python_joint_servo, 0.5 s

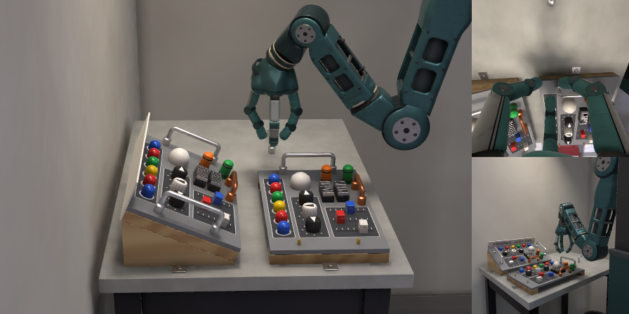R joints -18 6 136 -18 -105 -163, 396 72 958, 0 0 -100, -99 16 0, 31, tips 0 -24 152, 21 12 153, -20 12 152. Torso joints 706. Base. Camera -84 1463 1546, 34 -85 -40, -93 -38 1
arm.servo_j([-0.320, 0.107, 2.373, -0.309, -1.830, -2.839])
arm.gripper.move(0.031)
arm.move_thumb(0.000, -0.024, 0.152)
arm.move_index(0.021, 0.012, 0.153)
arm.move_middle(-0.020, 0.012, 0.152)
torso.move(0.706)
base.move(0.000, 0.000, 0.000)

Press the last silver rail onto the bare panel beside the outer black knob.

arm.servo_j([0.006, 0.173, 2.217, -0.327, -1.744, -2.798])
arm.move_middle(-0.020, 0.012, 0.153)
